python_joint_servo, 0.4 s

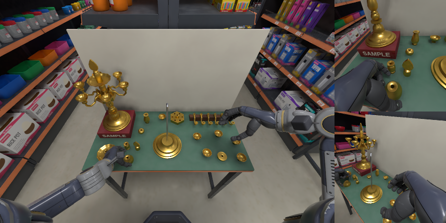R joints 82 47 -54 118 92 -89 7, 381 -213 291, -6 53 -85, 90 39 18, 49, tips 15 15 124, 21 79 126, 4 79 125, -12 80 122, -27 82 109. L joints 95 55 -136 118 -5 -48 106, 396 200 40, 23 -41 -88, -87 -50 0, 46, tips 15 -5 125, 15 -87 126, 6 -44 75, -10 -40 66, -21 -39 60. Torso joints 593. Base. Head 0 47. Camera 112 0 674, 68 0 -73, 0 -100 0
right.servo_j([1.429, 0.829, -0.946, 2.063, 1.611, -1.551, 0.125])
right.gripper.move(0.049)
right.move_thumb(0.015, 0.015, 0.124)
right.move_index(0.021, 0.079, 0.126)
right.move_middle(0.004, 0.079, 0.125)
right.move_ring(-0.012, 0.080, 0.122)
right.move_little(-0.027, 0.082, 0.109)
left.servo_j([1.654, 0.955, -2.366, 2.068, -0.085, -0.839, 1.844])
left.gripper.move(0.046)
left.move_thumb(0.015, -0.005, 0.125)
left.move_index(0.015, -0.087, 0.126)
left.move_middle(0.006, -0.044, 0.075)
left.move_ring(-0.010, -0.040, 0.066)
left.move_little(-0.021, -0.039, 0.060)
torso.move(0.593)
base.move(0.000, 0.000, 0.000)
head.move(-0.001, 0.819)

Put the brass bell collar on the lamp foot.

right.servo_j([1.428, 0.831, -0.943, 2.063, 1.613, -1.551, 0.127])
right.gripper.move(0.050)
right.move_thumb(0.015, 0.014, 0.124)
right.move_index(0.021, 0.079, 0.125)
left.servo_j([1.625, 0.949, -2.414, 1.997, -0.167, -0.797, 1.938])
left.gripper.move(0.039)
left.move_thumb(0.015, -0.009, 0.125)
left.move_index(0.015, -0.081, 0.126)
